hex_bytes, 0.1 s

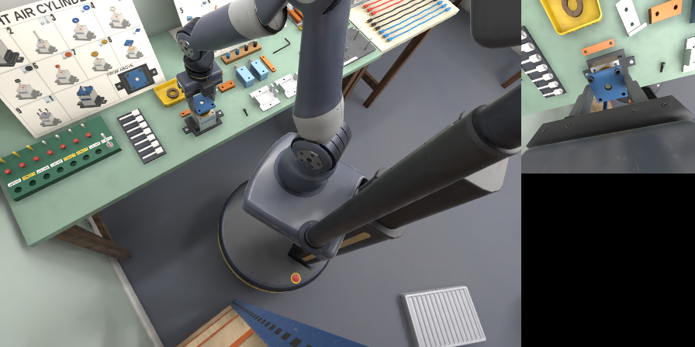R -80 699 518, -1 100 0, 81 1 58, 58. Base. Camera 1608, 12 91 39, 99 -13 0

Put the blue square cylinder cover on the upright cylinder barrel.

80080080080080080090D800800800
